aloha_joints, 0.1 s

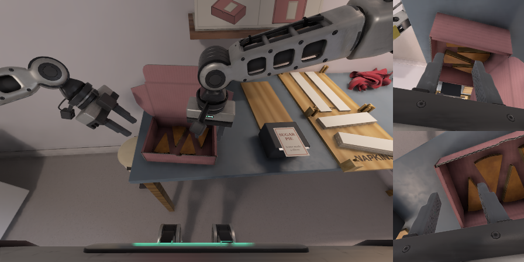R joints 103 20 -111 110 96 -71 96, 366 -35 135, 0 0 -100, 15 99 0, 53. L joints 74 68 -84 107 110 -66 -62, 401 211 132, -3 -54 -84, 100 -7 0, 42. Torso joints 404. Base. Head 0 53. Camera 114 0 489, 60 0 -80, 0 -100 0
[1.286, 1.183, -1.459, 1.873, 1.925, -1.147, -1.082, 0.38, 1.799, 0.346, -1.931, 1.918, 1.682, -1.240, 1.668, 0.49, 0.404, 0.000, 0.000, 0.000, -0.001, 0.926]

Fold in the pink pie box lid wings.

[1.285, 1.184, -1.459, 1.874, 1.925, -1.146, -1.082, 0.38, 1.809, 0.332, -1.933, 1.917, 1.677, -1.253, 1.655, 0.49, 0.404, 0.000, 0.000, 0.000, -0.001, 0.926]
